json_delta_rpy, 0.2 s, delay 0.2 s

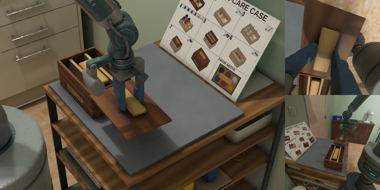R 165 -372 148, 0 0 -100, -59 81 0, 41. Base. Camera -856 -491 1035, 77 5 -64, 7 -100 0

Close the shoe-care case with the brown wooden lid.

{"arm": {"position": {"x": 47.3, "y": 28.4, "z": 4.6}, "rotation": {"roll": -0.1, "pitch": 0.2, "yaw": 0.7}, "grip": 0.35}}
